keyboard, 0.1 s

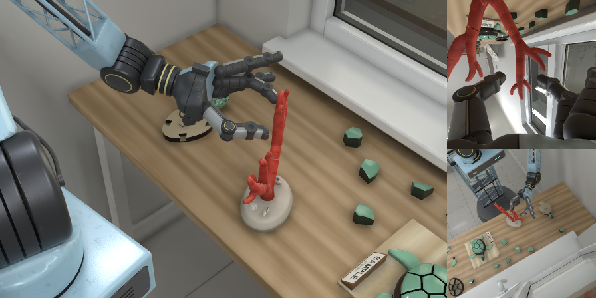R 83 738 838, 95 20 -26, 28 -12 95, 64, tips 0 -45 176, 30 124 157, 0 42 178, -30 125 157. Base. Camera 945, 1 71 71, 100 -1 0

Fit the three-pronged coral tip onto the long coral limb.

> a12 r6 w4
